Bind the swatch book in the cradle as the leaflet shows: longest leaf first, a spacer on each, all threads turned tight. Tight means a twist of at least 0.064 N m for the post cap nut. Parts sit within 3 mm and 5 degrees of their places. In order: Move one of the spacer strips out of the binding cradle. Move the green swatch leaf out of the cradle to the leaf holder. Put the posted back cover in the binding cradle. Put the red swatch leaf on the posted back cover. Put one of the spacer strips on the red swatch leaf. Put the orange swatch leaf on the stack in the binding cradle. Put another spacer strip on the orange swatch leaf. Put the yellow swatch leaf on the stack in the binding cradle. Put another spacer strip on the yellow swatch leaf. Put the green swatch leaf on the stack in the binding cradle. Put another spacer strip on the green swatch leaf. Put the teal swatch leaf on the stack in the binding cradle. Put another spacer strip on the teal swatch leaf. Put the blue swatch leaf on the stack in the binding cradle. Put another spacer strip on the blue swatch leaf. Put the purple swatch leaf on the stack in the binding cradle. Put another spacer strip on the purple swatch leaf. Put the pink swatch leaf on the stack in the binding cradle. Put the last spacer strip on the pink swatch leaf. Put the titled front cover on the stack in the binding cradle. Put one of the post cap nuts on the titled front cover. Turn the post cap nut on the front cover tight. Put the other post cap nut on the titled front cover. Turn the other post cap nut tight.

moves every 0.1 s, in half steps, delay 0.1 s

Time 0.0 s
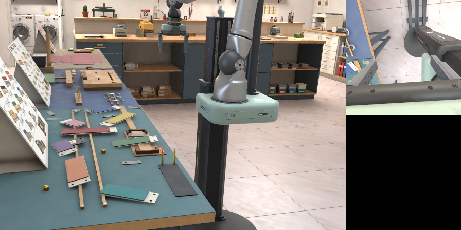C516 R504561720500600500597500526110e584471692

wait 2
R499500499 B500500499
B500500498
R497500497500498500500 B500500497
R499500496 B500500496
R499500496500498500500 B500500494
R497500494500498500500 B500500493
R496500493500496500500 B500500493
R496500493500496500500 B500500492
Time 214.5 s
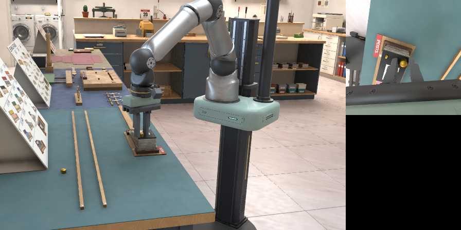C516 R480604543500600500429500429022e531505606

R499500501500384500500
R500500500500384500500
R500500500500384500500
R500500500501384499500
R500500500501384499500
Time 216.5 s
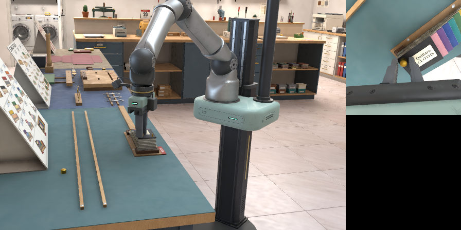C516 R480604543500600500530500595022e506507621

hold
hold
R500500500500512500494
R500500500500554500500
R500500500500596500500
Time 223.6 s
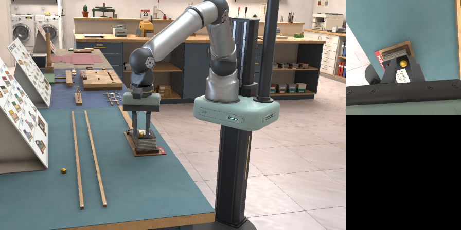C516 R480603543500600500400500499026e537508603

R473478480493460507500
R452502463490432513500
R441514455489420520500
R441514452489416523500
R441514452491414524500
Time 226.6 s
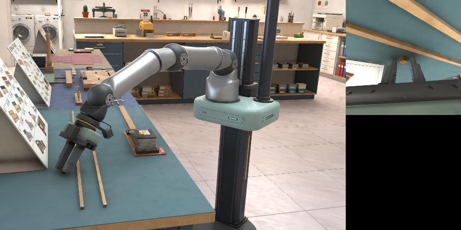C516 R428617502461580454577500436023e503550600

hold
hold
R500500500500500500496
R500500500500500500505
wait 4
R503480503500498500500
R509462511503492500500
R525462532504480498500
R542480551504466496500
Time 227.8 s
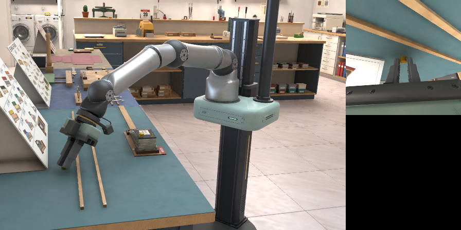C516 R429612503462580453579501438014e503545601

R555484564504458496500
R571492579503446497500
R585500591500438497500
R577514584496442499500
R560528565493452499500
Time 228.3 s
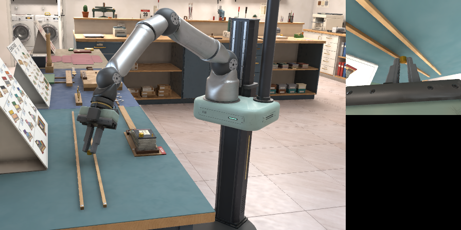C516 R446609522486582444597501477014e493518624

R535534536496472499500
R513532515499488499500
R506522503
R499510501500500500511
hold
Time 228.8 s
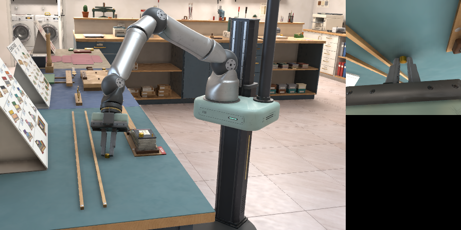C516 R455616531500580440600500500014e484520637

hold
hold
hold
hold
R500500500508500500500
R500498500523500499500
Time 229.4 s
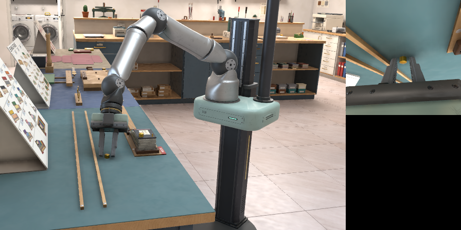C516 R455617531500580440600500500025e484520636

R499496499540500499500
R499494501554500501500
R499494501561500503500
R499494501561500503500
R500496503548500502500
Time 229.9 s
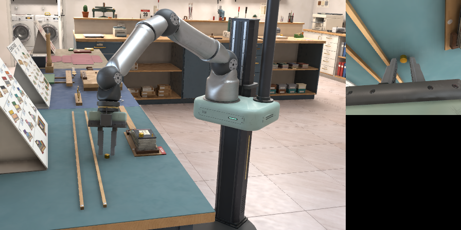C516 R454616531500597475600500501025e496522618

R501498501530502501500
R501498501516502501500
R500500500
hold
hold
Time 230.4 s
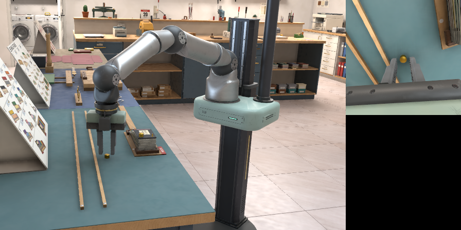C516 R455615532500600500600500500025e501535606

R500506500
R500512503
R500514503
R500512503
R500510500
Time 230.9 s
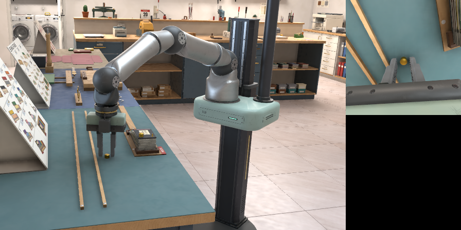C516 R454617532500600500600500500025e501535606

R500504500
hold
hold
R500500500500500500485
hold
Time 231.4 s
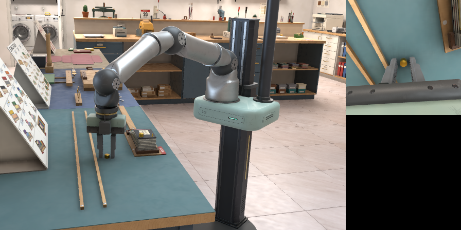C516 R454618532500600500600500500025e501535606

hold
hold
hold
R500500500500500500496
R500500500500500500505
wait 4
R500480500
R500456500500498500500
R507428504500486500500
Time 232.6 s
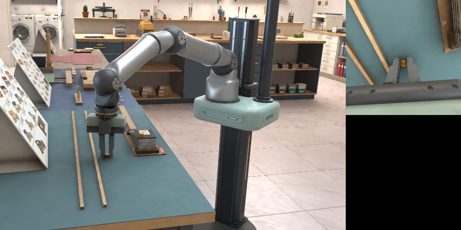C516 R454617532500600500600500500014e501535606

R517414508500468500500
R530432512500444500500e502442530
R541464517501424499500e499448533
R543486519501416499500
R546492519501414499500
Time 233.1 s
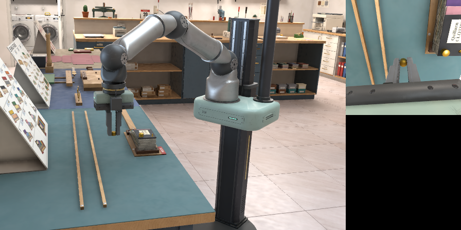C516 R461600535499600500592501540014e502521613

R547496517501414499500
R546498519500414500500
R546498519500412500500
R546496519501414499500
R546496519500414497500
